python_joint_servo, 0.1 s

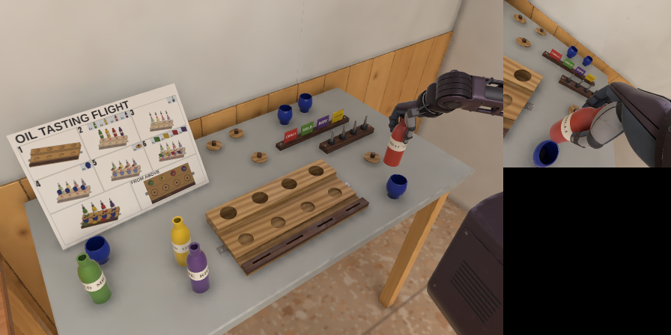R joints 89 51 -82 116 59 -82 66, 518 -149 200, 0 0 -100, 100 0 0, 38, tips 13 12 105, 17 62 106, 3 63 106, -11 58 102, -23 58 92. Torso joints 675. Base. Camera -117 437 766, 72 -21 -66, -28 -96 0
arm.servo_j([1.557, 0.887, -1.432, 2.031, 1.031, -1.425, 1.155])
arm.gripper.move(0.038)
arm.move_thumb(0.013, 0.012, 0.105)
arm.move_index(0.017, 0.062, 0.106)
arm.move_middle(0.003, 0.063, 0.106)
arm.move_ring(-0.011, 0.058, 0.102)
arm.move_little(-0.023, 0.058, 0.092)
torso.move(0.675)
base.move(0.000, 0.000, 0.000)

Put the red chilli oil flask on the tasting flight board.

arm.servo_j([1.693, 0.714, -1.593, 1.957, 1.060, -1.394, 1.294])
arm.gripper.move(0.023)
arm.move_thumb(0.013, 0.022, 0.104)
arm.move_index(0.017, 0.058, 0.105)
arm.move_middle(0.004, 0.060, 0.105)
arm.move_ring(-0.010, 0.057, 0.102)
torso.move(0.670)
